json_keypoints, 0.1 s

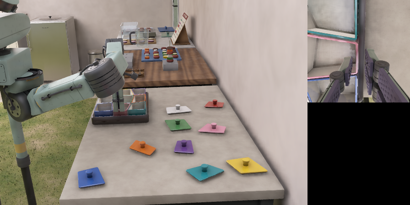R 514 212 898, 0 0 -100, 5 -100 0, 20. Base. Camera 712 -1125 1409, -4 94 -35, 100 3 -4
{"arm": {"points": [514.1, 211.8, 1018.3, 513.3, 231.9, 898.3, 515.2, 192.0, 898.3]}, "base": [0.0, 0.0, 0.000]}

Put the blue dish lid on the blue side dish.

{"arm": {"points": [512.2, 184.1, 1028.6, 511.2, 216.3, 908.7, 513.5, 152.3, 908.6]}, "base": [0.2, 0.2, 0.000]}
